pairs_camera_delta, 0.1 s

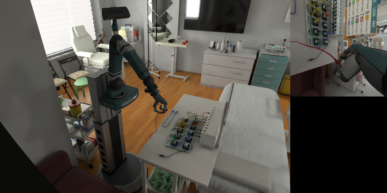R 99 120 1273, -16 99 -3, 97 16 18, 1, tips 18 36 106, 18 57 108, 7 45 62. Base. Camera 1915, -3 -87 -49

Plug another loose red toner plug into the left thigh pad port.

position x=+2 y=-10 z=-3 rotation rx=+0.0 ry=-0.9 rz=-0.5 grip=-1 thumb thumb_x=+0 thumb_y=+6 thumb_z=-2 index index_x=+1 index_y=-6 index_z=-3 middle middle_x=+0 middle_y=+0 middle_z=+0 | base forward=+0 left=+0 turn_left=+0.0
